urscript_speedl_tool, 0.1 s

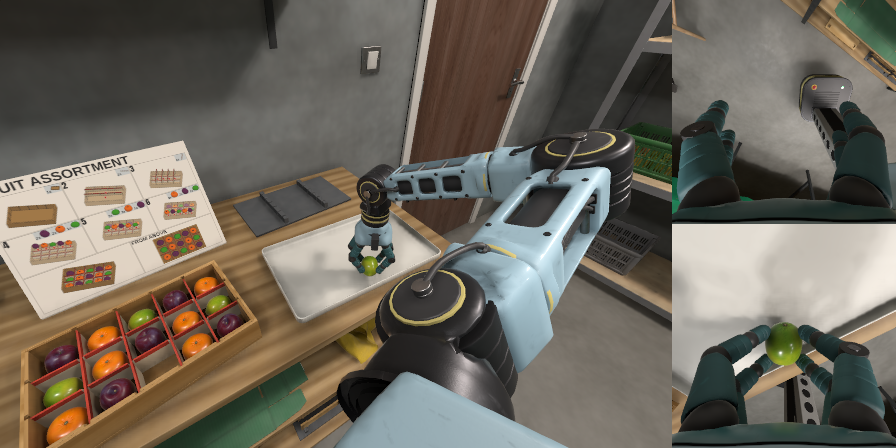R 84 506 494, 0 100 0, 100 0 -4, 27, tips 19 -21 130, 19 22 131, -19 21 131, -19 -20 131. L -417 261 -302, 0 100 0, 46 0 89, 112, tips 19 66 131, 19 -66 131, -19 -66 131, -19 66 131. Base. Head -62 38. Camera 558, 0 61 79, 100 0 0

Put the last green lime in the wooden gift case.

speedl(in_tool([-0.046, -0.075, -0.150, 0.00, 0.01, 0.14]), a=5) # right
rq_move(228) # right
set_thumb([0.000, 0.000, 0.000]) # right
set_index([0.000, 0.000, 0.000]) # right
set_middle([0.000, 0.000, 0.000]) # right
set_ring([0.000, 0.000, 0.000]) # right
speedl(in_tool([0.000, 0.000, 0.000, 0.00, 0.00, 0.00]), a=5) # left
rq_move(0) # left
set_thumb([0.000, 0.000, 0.000]) # left
set_index([0.000, 0.000, 0.000]) # left
set_middle([0.000, 0.000, 0.000]) # left
set_ring([0.000, 0.000, 0.000]) # left
set_base([0.000, 0.000, 0.00])
set_head([0.00, 0.00])
